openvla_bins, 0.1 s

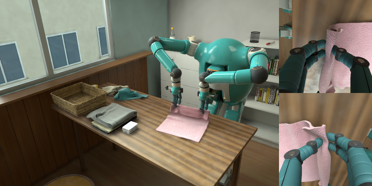R 261 81 1588, 8 90 44, 52 -41 75, 6, tips 0 -14 145, 12 8 147, -12 10 146. L 423 114 1490, 10 89 45, -51 43 -74, 6, tips 0 17 145, 12 -6 147, -12 -5 147. Base. Camera 1557, -6 -91 -40

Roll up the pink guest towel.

129 127 128 129 130 128 0 128 128 128 128 128 128 128 128 128 128 126 128 128 128 128 0 128 128 128 128 128 128 128 128 128 128 128 128
